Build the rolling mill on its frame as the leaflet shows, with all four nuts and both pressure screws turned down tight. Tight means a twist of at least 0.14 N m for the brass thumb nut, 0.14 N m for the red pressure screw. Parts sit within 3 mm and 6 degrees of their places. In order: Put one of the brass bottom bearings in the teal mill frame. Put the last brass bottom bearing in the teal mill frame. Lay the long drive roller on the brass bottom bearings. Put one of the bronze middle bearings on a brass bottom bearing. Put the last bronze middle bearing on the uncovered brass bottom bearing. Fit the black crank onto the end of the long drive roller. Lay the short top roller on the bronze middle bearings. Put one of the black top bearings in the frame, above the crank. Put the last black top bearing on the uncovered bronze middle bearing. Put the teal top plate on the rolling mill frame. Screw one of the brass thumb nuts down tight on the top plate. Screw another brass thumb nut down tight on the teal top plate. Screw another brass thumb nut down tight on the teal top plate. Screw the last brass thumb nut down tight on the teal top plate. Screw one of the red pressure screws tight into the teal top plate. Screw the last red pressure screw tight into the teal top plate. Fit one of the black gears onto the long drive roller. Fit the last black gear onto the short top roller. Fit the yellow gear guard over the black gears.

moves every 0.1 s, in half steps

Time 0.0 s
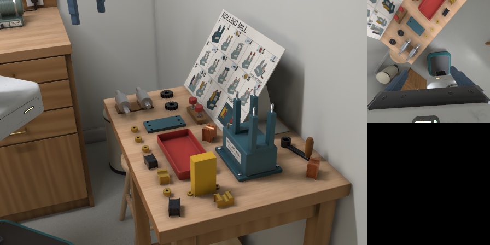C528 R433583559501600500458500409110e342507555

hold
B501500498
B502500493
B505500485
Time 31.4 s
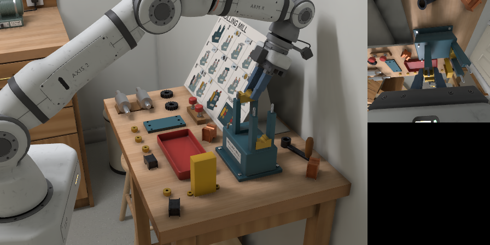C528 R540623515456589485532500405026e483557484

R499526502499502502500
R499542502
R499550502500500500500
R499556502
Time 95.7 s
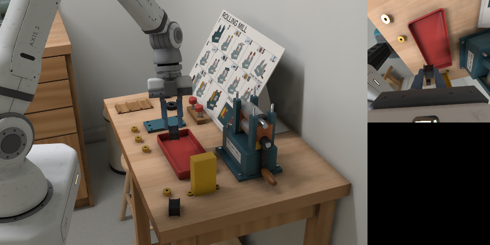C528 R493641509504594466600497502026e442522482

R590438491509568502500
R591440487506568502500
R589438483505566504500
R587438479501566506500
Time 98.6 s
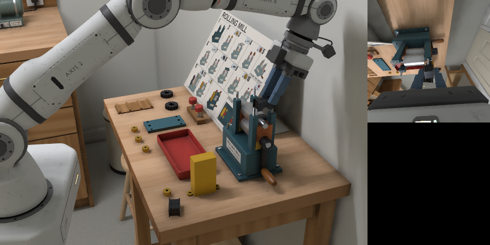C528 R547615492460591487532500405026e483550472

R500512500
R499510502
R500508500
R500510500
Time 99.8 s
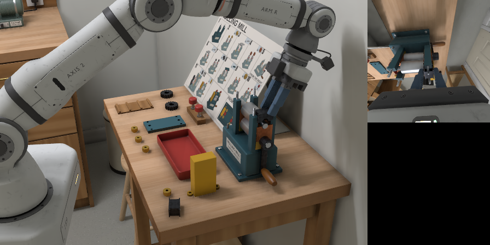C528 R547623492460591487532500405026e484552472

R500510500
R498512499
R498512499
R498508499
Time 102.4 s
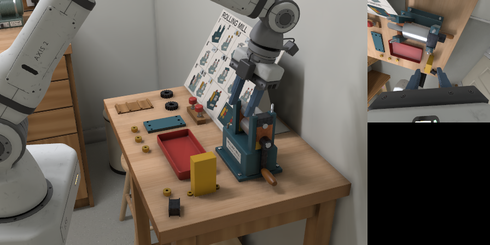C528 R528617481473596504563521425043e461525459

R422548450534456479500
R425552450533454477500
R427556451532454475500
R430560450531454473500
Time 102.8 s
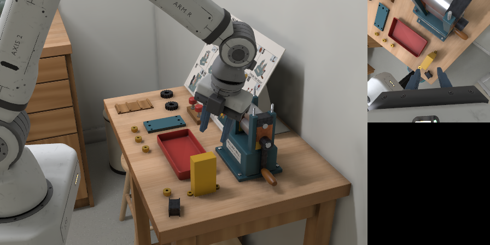C528 R512628471484597520586523455043e447517451

R433564453529456472500
R437568454526456470500
R440570456525458468500
R443572459519464472500
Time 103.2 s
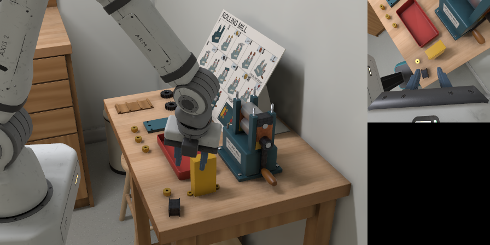C528 R500641461496593536599510486043e444515444

R451572465513474480500
R465566473507484488500
R476558482503490492500
R487544490
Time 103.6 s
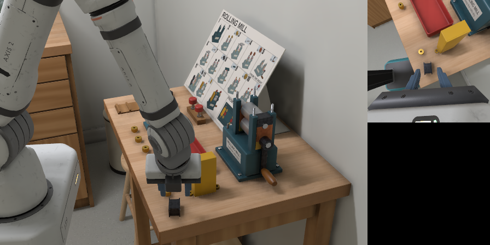C528 R492655455501591542600500500043e452519438

R494530498
R500516500
hold
hold
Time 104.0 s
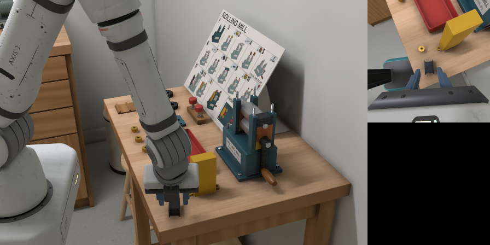C528 R492659455501591542600499500043e455521437

hold
R502510501
R502520501
R502524501
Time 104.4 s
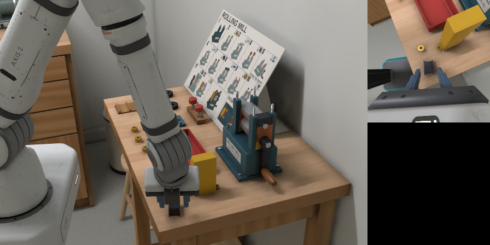C528 R492661455501591542600499500043e457522437

R500520500
R498512499
hold
R500500500
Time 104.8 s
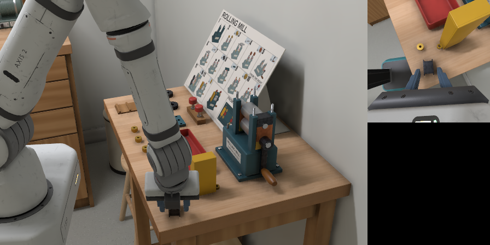C528 R492664455501591542600499500043e460524436

R500500500500500500460
R500500500500500500460
R500500500500500500460
hold
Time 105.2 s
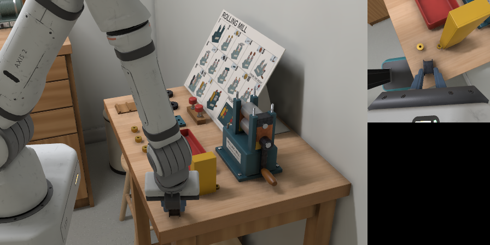C528 R492664455501591542600499500026e460524436

hold
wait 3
R500482500
R500462500
R503436502500504500500
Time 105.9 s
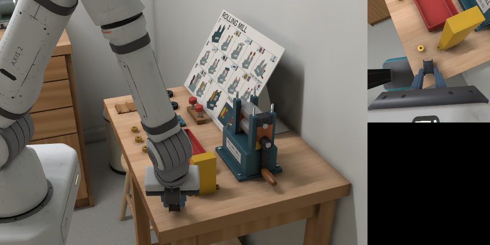C528 R492659455501591542600499500026e457522437

R505416506499510502500
R513400515496520502500
R522394527493530502500
R532394540493540502500
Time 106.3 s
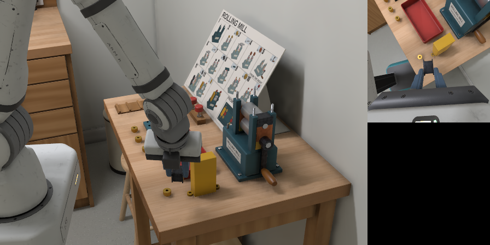C528 R495639459506592538599500484026e438513442

R539400548495548504500
R547408557496550502500
R551416565497550500500
R558424573498550499500
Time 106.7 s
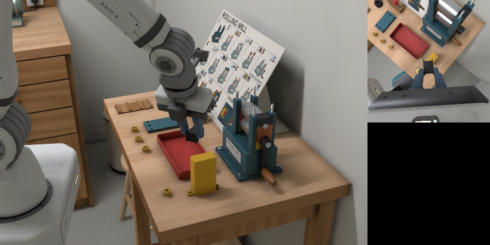C528 R504621471517594531588500452026e423509447

R560430577498552499500
R563438582501552498500
R565444586504552495500
R565452589505550494500
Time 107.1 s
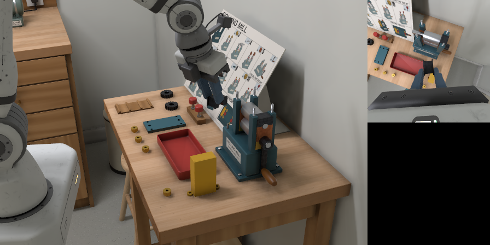C528 R517609488529593523565498424026e422509451

R565458589505550494500
R567466590506546492500
R564476587506542492500
R555490576505530494500
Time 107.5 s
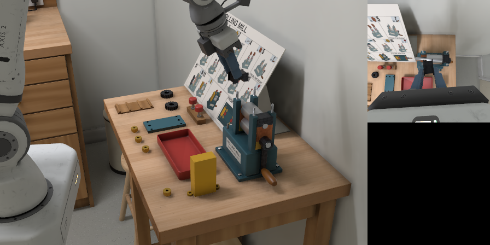C528 R530603506539591515539499408026e430511458

R543504562505520496500
R528526539504510498500
R515542519501506498500
R505542506501502498500
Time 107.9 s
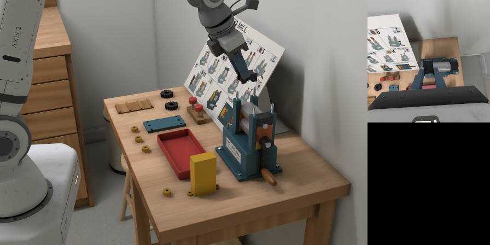C528 R535609513541590514532500405026e438514465

R500532500
R497516498
hold
hold
R500500500
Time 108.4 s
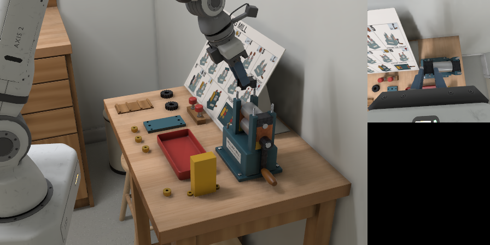C528 R535612513541590514532500405026e440515465

R498504499
R497508498499502502500
R497508498
R498508499
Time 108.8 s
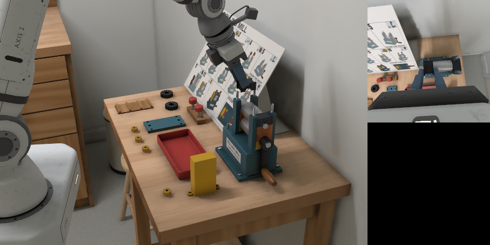C528 R535613513541590513531500405026e440515466

R500510500
R500510500
R500510500
R498510499
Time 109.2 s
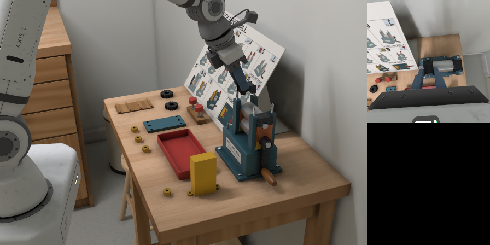C528 R535615513541590513531500405026e441516466

R498510499
R500510500
R500510500
R500510500
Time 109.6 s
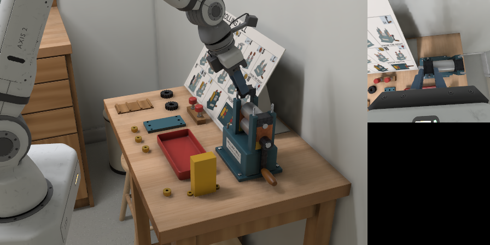C528 R535618513541590513531500405026e442516467

R498510499
R500510500
R500510500
R499510502
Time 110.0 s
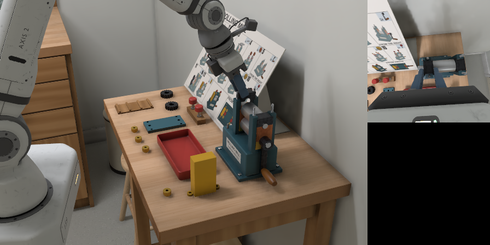C528 R535620513541590513531500405026e443517467

R499510502
R500510500
R500510500
R500510500
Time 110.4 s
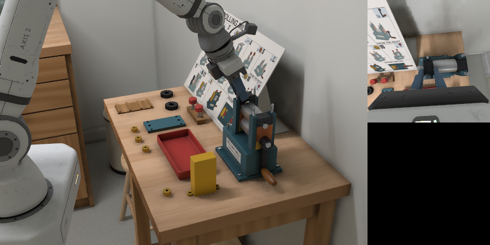C528 R535622513541590513531500405026e444517468

R500508500
R500510500
R500510500
R500510500
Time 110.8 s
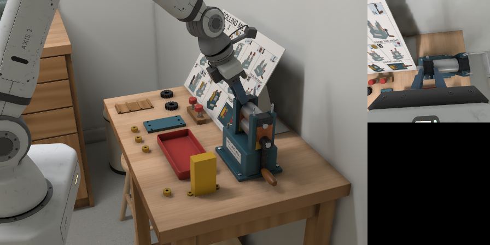C528 R535625513541590513531500405026e445518469

hold
hold
hold
R500500500500500500510
R500500500500500500508
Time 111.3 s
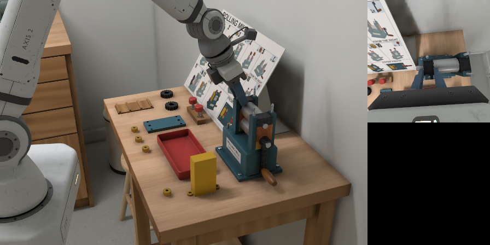C528 R535625513541590513531500405026e445518469

hold
hold
hold
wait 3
R494486498
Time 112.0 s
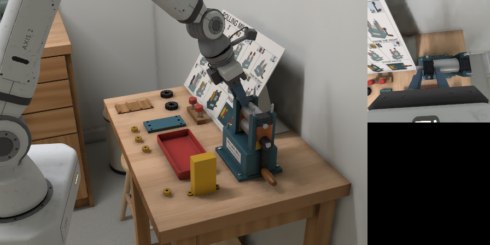C528 R535625513541590513531500405034e445518469

R485472496500500500503
R471458498
R459456501499500502511
R444470517498500506500
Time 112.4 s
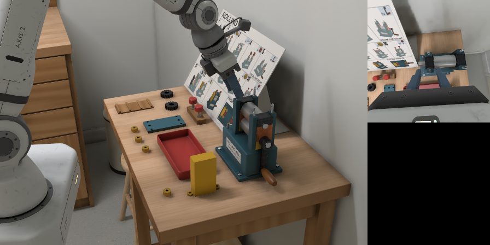C528 R530618512541590513531500405044e439515466

R433492534497500510513
R426518554495498514500
R424534565495498516515
R425546571494500518500
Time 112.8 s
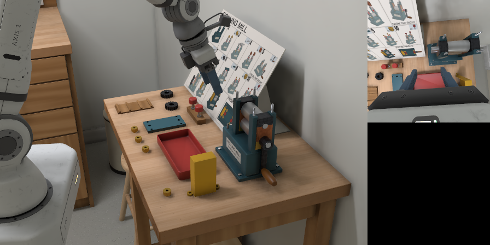C528 R515620522533594511532500405065e435514469

R429552572494500521512
R432556571494500521500
R435558571495500519500
R436562569495500519500
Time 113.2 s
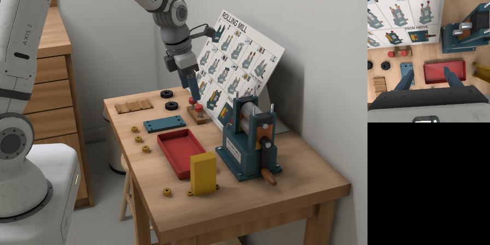C528 R501631536520598506532499405077e438519480

R439564569495500519500
R441570566495500519500
R444572563495500519500
R449572556495500516500
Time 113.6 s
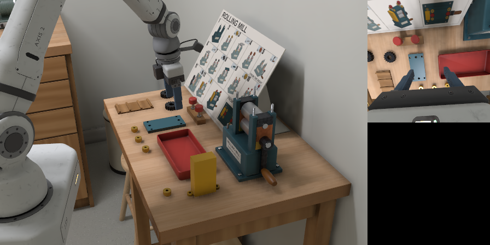C528 R489645550507600502532500405077e442527493

R456570550496500512500
R467566535499500507500
R479558524
R490544510
